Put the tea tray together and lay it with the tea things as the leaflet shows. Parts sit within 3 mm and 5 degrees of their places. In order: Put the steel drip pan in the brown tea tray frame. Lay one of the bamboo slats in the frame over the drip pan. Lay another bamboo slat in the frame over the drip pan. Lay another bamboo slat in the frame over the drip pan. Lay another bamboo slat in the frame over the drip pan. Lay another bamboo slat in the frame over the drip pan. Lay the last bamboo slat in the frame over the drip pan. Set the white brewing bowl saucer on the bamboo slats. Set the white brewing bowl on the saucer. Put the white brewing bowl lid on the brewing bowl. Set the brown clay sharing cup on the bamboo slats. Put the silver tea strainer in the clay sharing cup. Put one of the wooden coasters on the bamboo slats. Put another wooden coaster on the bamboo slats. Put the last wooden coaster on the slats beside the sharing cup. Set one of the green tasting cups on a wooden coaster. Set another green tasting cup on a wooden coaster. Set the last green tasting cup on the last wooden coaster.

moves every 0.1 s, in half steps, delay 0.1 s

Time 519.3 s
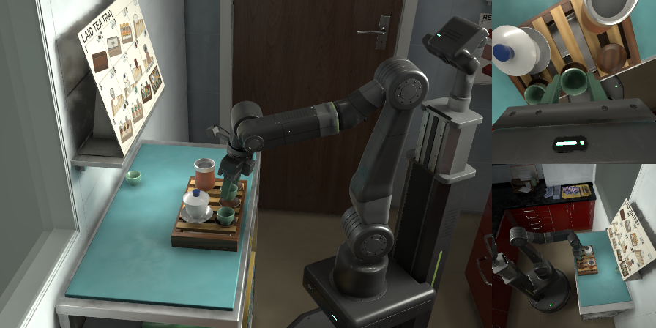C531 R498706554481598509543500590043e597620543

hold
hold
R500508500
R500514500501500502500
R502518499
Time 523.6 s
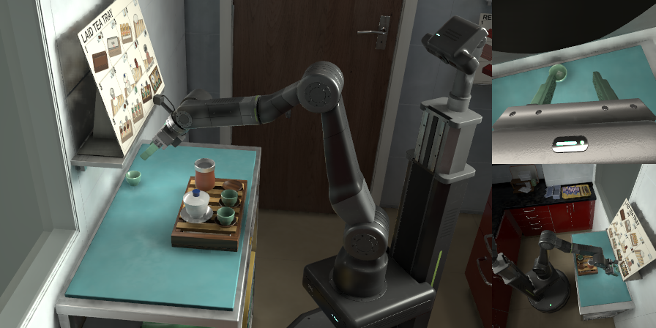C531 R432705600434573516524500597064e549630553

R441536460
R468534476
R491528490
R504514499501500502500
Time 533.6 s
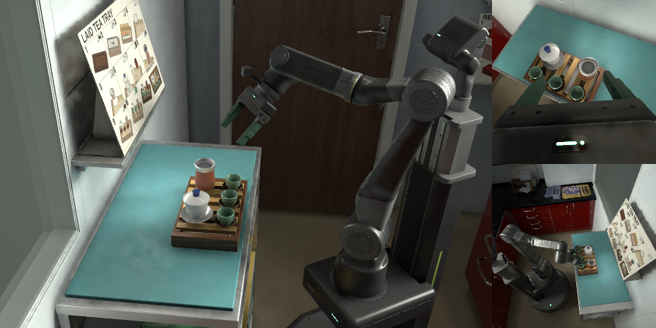C531 R499671572437572472459500591108e610622532

hold
hold
hold
hold
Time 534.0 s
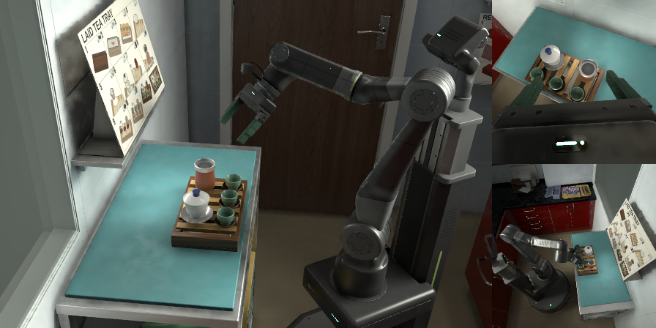C531 R498670572437572471459500591110e610622532

hold
hold
hold
hold
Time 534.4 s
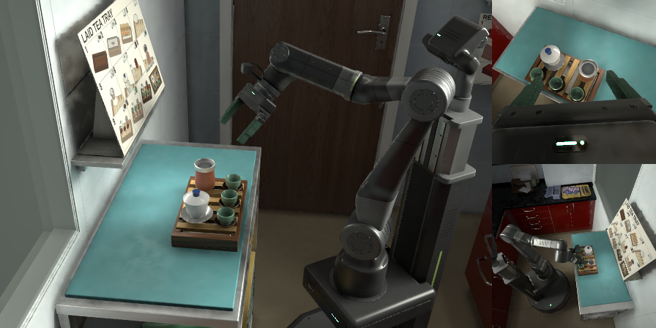C531 R498670572437572471459500591110e610622532

hold
hold
hold
hold
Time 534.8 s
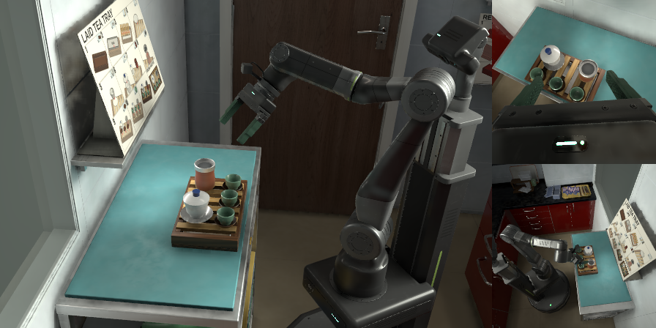C531 R498670572437572471459500591110e610622532

done
